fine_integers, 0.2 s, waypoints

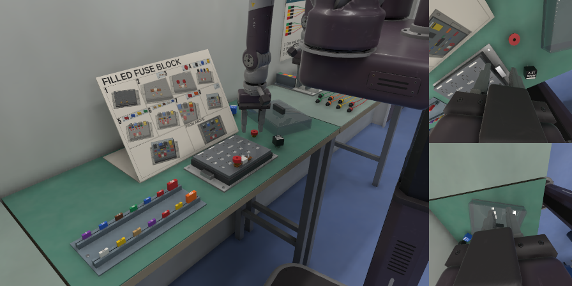R 292 -362 131, 0 1 -100, -99 16 0, 26. L 339 -58 68, 1 -2 -100, -80 -60 1, 42. Base. Camera -96 810 554, 48 -72 -49, -83 -56 1
29201,-36211,13104,-20274,23925,35,2581,33920,-5777,6822,27918,-14031,274,4241,0,0,0

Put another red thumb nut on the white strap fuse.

29203,-36203,13112,-20274,23931,27,2581,34794,-8122,6339,29255,-11486,108,4241,-1,-12,0
